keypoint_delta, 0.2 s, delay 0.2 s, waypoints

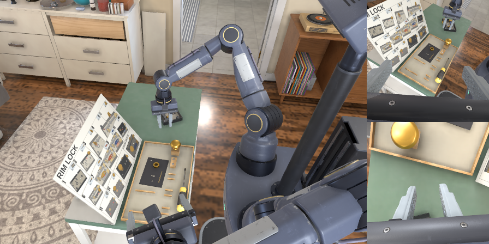R -61 844 861, 3 99 -13, -98 0 -21, 36. L -44 557 295, -22 50 84, 94 -11 32, 110. Base. Camera 948, 2 69 72, 100 -3 0

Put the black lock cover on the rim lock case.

R478521386504498488504498488 L500499500500501501500500501 B500500500
